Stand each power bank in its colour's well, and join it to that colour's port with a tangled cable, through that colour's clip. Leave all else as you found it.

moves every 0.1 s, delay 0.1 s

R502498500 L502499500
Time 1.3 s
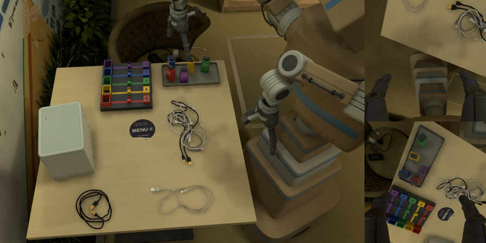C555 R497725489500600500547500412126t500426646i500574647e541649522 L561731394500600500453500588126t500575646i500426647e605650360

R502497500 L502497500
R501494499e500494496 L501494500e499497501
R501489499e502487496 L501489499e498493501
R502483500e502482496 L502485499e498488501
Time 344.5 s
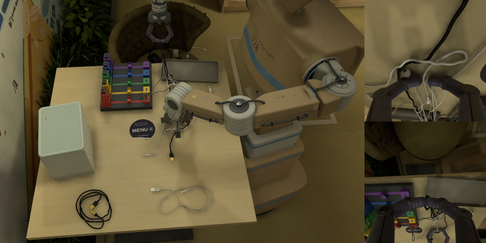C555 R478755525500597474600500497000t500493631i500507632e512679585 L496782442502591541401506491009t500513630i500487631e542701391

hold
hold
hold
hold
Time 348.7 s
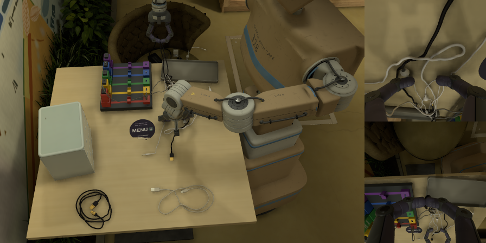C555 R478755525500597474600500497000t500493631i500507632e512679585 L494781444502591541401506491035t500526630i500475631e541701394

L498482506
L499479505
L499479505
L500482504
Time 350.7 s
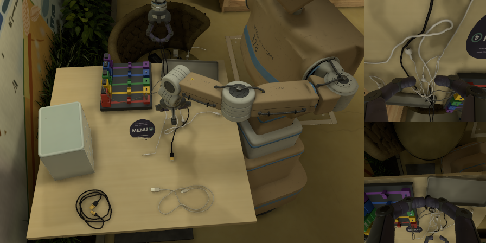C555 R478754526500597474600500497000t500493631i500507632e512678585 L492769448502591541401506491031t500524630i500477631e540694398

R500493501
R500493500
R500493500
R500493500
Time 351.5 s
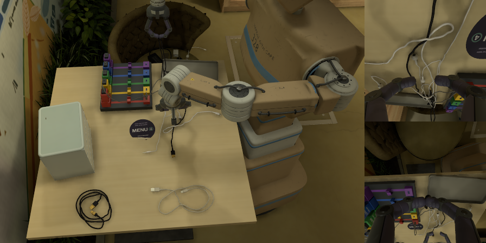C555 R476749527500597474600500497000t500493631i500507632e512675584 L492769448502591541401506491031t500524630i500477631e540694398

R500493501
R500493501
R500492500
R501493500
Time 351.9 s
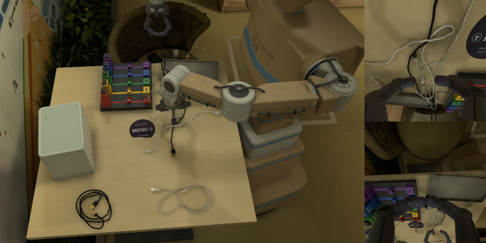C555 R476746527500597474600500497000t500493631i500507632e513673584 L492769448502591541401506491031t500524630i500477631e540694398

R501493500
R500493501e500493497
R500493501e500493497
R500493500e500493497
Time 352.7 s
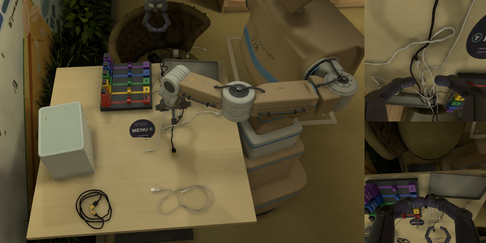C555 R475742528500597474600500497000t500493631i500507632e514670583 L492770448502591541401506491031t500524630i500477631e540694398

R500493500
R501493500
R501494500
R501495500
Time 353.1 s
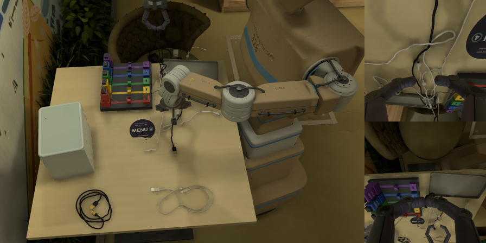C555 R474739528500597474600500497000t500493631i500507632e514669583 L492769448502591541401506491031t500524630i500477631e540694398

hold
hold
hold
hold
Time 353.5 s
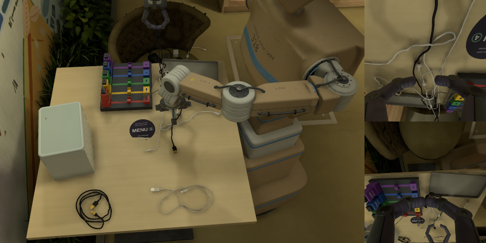C555 R474739528500597474600500497000t500493631i500507632e514668583 L492769448502591541401506491031t500524630i500477631e540694398

R502495497 L503495497502496499500t500497500i500505500
R502491493 L504491493504491498500
R504486487e498486489 L506485488507484496500t500497500i500505500
R505481483 L507480485510478493500t500497500i500504500
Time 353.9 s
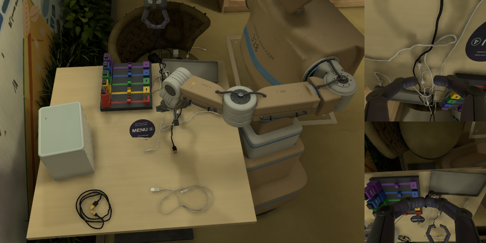C555 R474737526500597474600500497000t500493631i500507632e514667582 L493767446500590544402509482024t500522630i500481631e541694393

R505478480 L508476483513475491500t500497500
R505478480e498484484 L508476482514474490500t500497500
R504479477e499480481 L507476480514474488500t500498498i500506497
R504482475e497483479 L508477479515474487500t500499500i500501500e521507466
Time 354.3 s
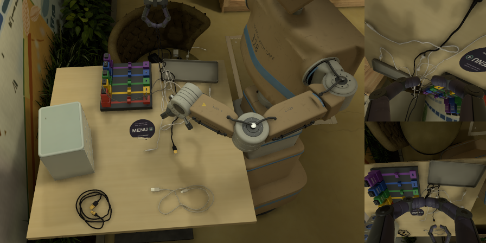C555 R476728518499597474600500497000t500493631i500507632e513660577 L495757439492581559419528449018t500518630i500484631e547699375

R504487472 L508482478516476487500i500499500e523509468
R504490468 L508486475517477486500e525514471
R503493466 L508490473518478484500i500498501
R503494465 L508493470518478483500
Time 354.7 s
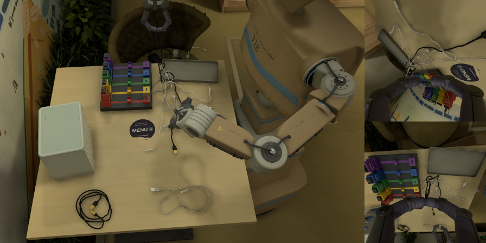C555 R476723507500597475600500497000t500493631i500507632e512654568 L497750431484570570445552435017t500518630i500484630e558704360

R503494466 L508494470518480484500
R503495467 L509494471519481483500
R503496467 L508495472519483483500
R502497469 L506495475517486485500
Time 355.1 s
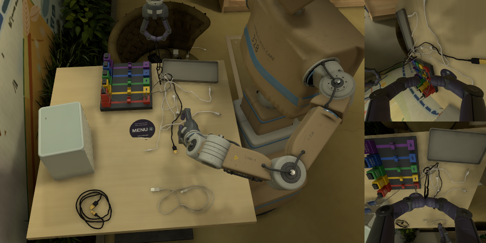C555 R477721490500597475600500497000t500493631i500507632e508652555 L500747416476552582488582444018t500518630i500483631e570712350

R500499469 L505496482513489488500
R499501470 L504497488509493492500
R499501471 L503498495504497496500
R499502471
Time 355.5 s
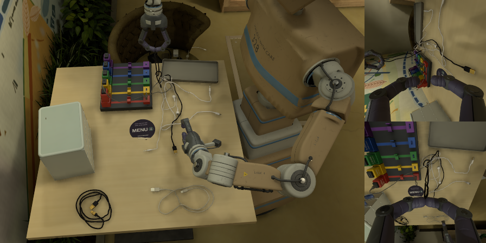C555 R476722476500597475600499498000t500493631i500507632e506651543 L501746408472542586509591459018t500518630i500483631e576715347

R499502473
R499501476
R500501482
R500500489
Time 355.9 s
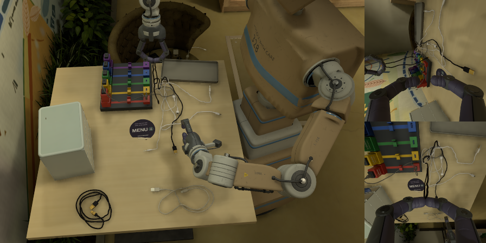C555 R475723464500597475600499498000t500493631i500507632e506652530 L501746408472542586510591459018t500518630i500483631e577715347

R500499496
R501499500
hold
hold
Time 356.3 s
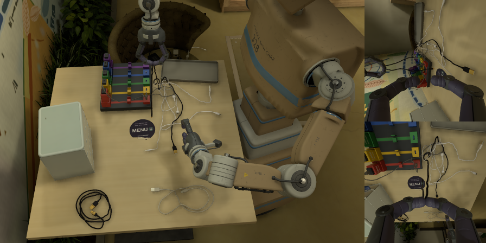C555 R474723461500597474600500497000t500493631i500507632e506653527 L501746408472542586510590459018t500518630i500483631e577715347

hold
R501499502
R501499503 L500498503
L499498503
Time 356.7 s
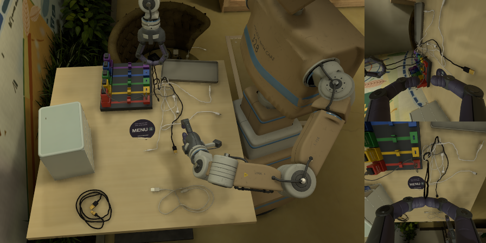C555 R474723462500597474600500497000t500493631i500507632e506653527 L501746408472542586510591459018t500518630i500483631e577715347

hold
hold
hold
hold
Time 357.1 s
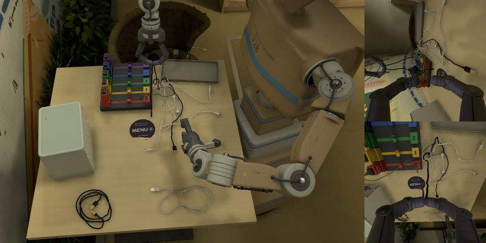C555 R474723462500597474600500497000t500493631i500507632e506653527 L501746409472542586510591459018t500518630i500483631e576715347

hold
hold
hold
hold
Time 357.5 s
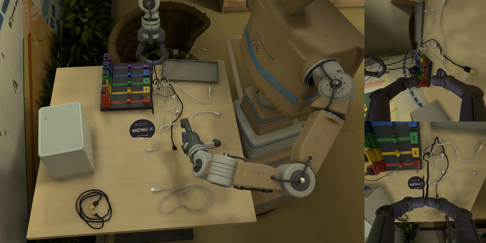C555 R474723462500597474600500497000t500493631i500507632e506653527 L501746409472542586510590459018t500518630i500483631e576715347

hold
hold
hold
hold
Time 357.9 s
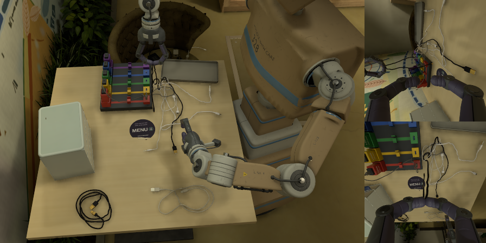C555 R474723462500597474600500497000t500493631i500507632e506653527 L501746409472542586510590459018t500518630i500483631e576715347

hold
R501499497
R500500490
R499500483
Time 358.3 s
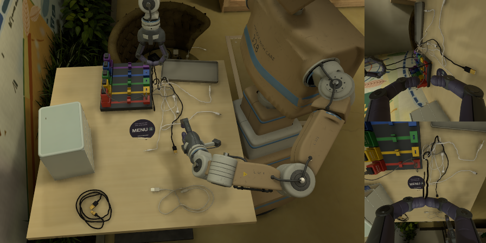C555 R474723461500597474600500497000t500493631i500507632e506653526 L501746409472542586510590459018t500518630i500483631e576715347

R498500478
R498500476
R498501477
R499501478
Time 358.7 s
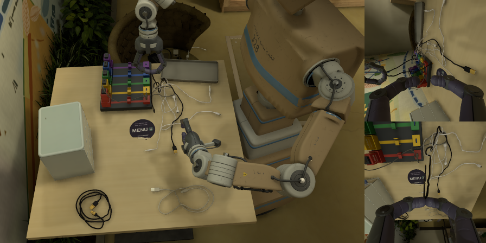C555 R473724450500597475600499498000t500493631i500507632e508655515 L501746409472542586510590459018t500518630i500483631e576715347

R499502481
R499506490499501501500
R500510500
R502512509
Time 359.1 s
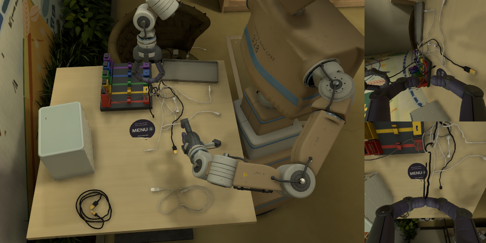C555 R472726443499597474600500497000t500493631i500507632e511658504 L501746408472542586510591459018t500518630i500483631e576715347

R503514515
R504515520
R504516523
R505516526
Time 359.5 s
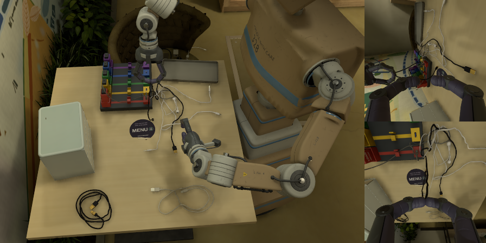C555 R472733450499597474600500497000t500493631i500507632e506660513 L501746409472542586510591459018t500518630i500483631e576715347

R505516526
R505515525
R504516525
R505518525
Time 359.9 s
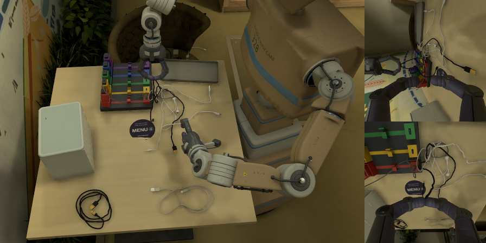C555 R474741460499596474600500497000t500493631i500507632e501663526 L501746409472542586510591459018t500518630i500483631e576715347

R505520523
R505523521
R506525519e495512513
R507527518
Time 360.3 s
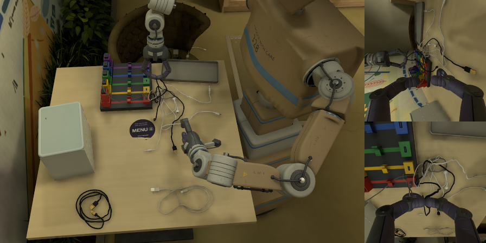C555 R476749469499596474600500496000t500493631i500507632e498668537 L501746409472542586510590459018t500518630i500483631e576715347

R506527518
R506528519
R506527518
R505520514
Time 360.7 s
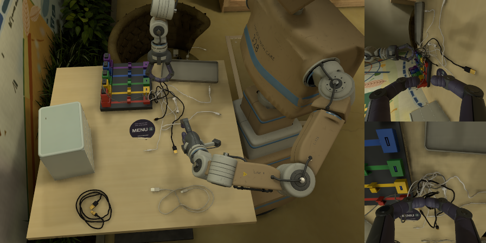C555 R479764477499597474600500497000t500493631i500507632e496674544 L501746409472542586510590459018t500518630i500483631e576715347

R504514510
R502507506
hold
hold
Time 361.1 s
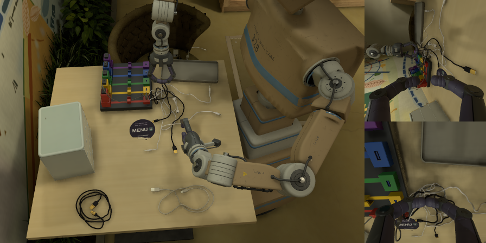C555 R480769481499597474600500497000t500493631i500507632e495679547 L501746409472542586510590459018t500518630i500483631e576715347

hold
hold
hold
R501498500
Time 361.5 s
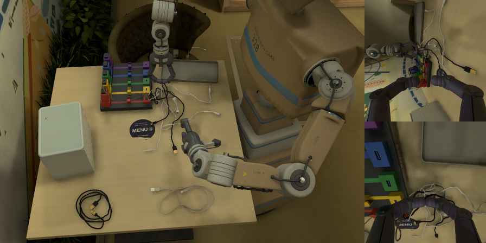C555 R480769481499597474600500497000t500493631i500507632e495679547 L501746409472542586510590459018t500518630i500483631e576715347

hold
R501499500
R501499500
hold
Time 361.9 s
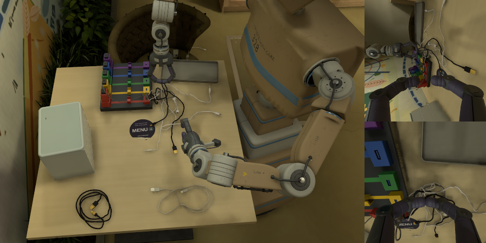C555 R480769480499597474600500497000t500493631i500507632e495679547 L501746409472542586510590459018t500518630i500483631e576715347

hold
hold
hold
hold
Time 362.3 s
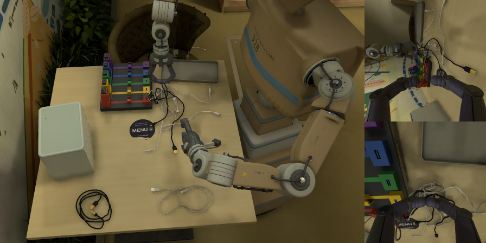C555 R480769480499597474600500497000t500493631i500507632e495679547 L501746409472542586510590459018t500518630i500483631e576715347

Rt500514489i500478482
Rt500501494i500493491
Rt500487499i500511497
Rt500482500i500518499
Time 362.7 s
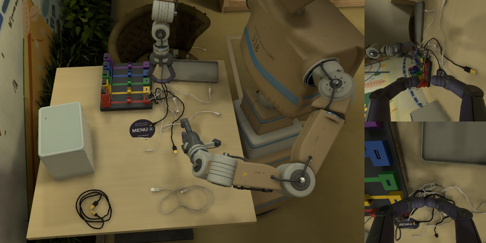C555 R480769480499597474600500497000t500492629i500507630e495679547 L501746409472542586510590459018t500518630i500483631e576715347

Rt500482502i500520502
Rt500491501i500512502
hold
Ri500501500
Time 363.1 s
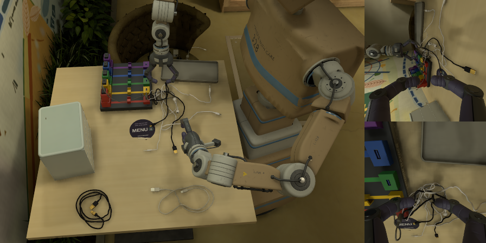C555 R480769480499597474600500497034t500474631i500525630e495679547 L501746409472542586510590459018t500518630i500483631e576715347

Rt500501499
hold
hold
hold
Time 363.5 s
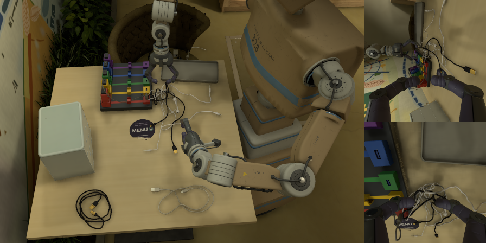C555 R480769480499597474600500497034t500474630i500525630e495679547 L501746409472542586510590459018t500518630i500483631e576715347

hold
hold
hold
hold
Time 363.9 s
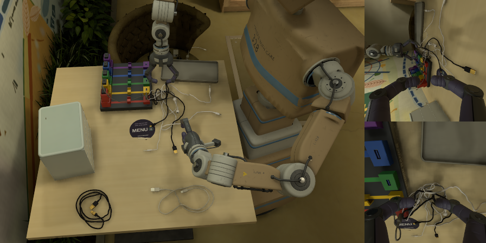C555 R480769480499597474600500497034t500474630i500525630e495679547 L501746409472542586510590459018t500518630i500483631e576715347

R501496500
R501492499
R501486497
R502479495
R502477495
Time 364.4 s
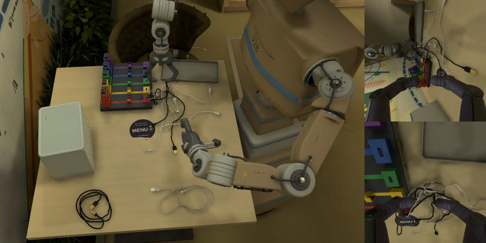C555 R480766480499597474600500497034t500474630i500525630e496677547 L501746409472542586510590459018t500518630i500483631e576715347

R501480496
R501486497
R501493499
hold
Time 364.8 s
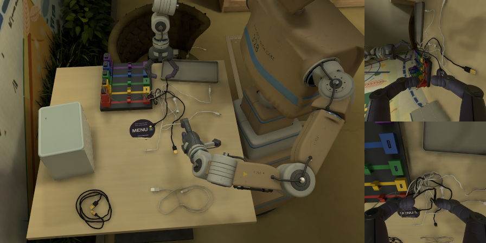C555 R480758477499597474600500497034t500474630i500525630e497673545 L501746409472542586510590459018t500518630i500483631e576715347

hold
hold
hold
hold
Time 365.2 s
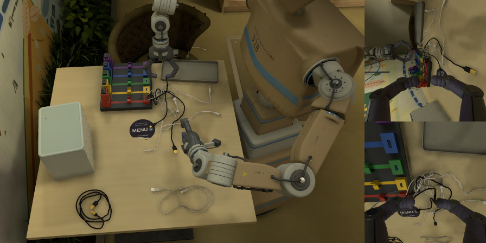C555 R480758477499597474600500497034t500474630i500525630e497672545 L501746409472542586510590459018t500518630i500483631e576715347

hold
R501499501500497501500 L497501505496499502500t500494500i500505500
R501499500500493502500 L493505509490498504500
R501498500500488503500e501496495 L487510516482496506500i500505500
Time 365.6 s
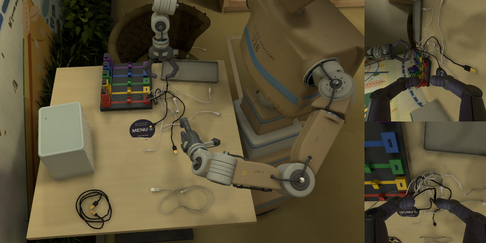C555 R480758477499597474600501500034t500474630i500525630e497672545 L499747410470545584508589455013t500515630i500485631e576715347

R500498499500484504500 L481514521476496508500t500497500i500505500
R500498499500481505500 L477517525472496508500t500497500i500505500
R501498499500479506500 L476519526469496508500t500497500i500505500
R501498499500479506500 L475518526468497507500t500496500i500505500
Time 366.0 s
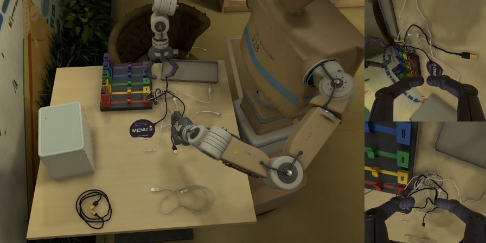C555 R480757477499597474597507525034t500474630i500525630e497671544 L490755419459568561502567426002t500510630i500491631e569714352

R501498499500479506500 L475519527468497506500t500496500
R500498499500480506500 L476521526468498504500t500499499i500503499
R501498499500480506500 L477522525468499502500t500498498i500505497
R501498499500479505500 L478525523473499501500
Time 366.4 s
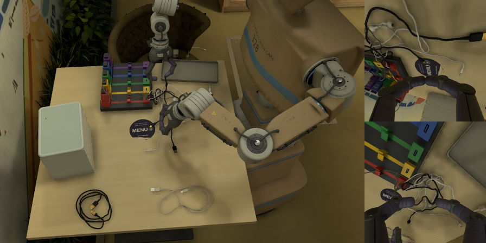C555 R480757476499597474583515554034t500474630i500525630e497669543 L479764429451584524500527404000t500508631i500494631e552709370

R501498499500479505500e502494493 L480526520479499501500
R501498498500479506500 L486522514487499501500
R501498497500479506500 L492515508494499501500
R501498497500481506500 L497508503
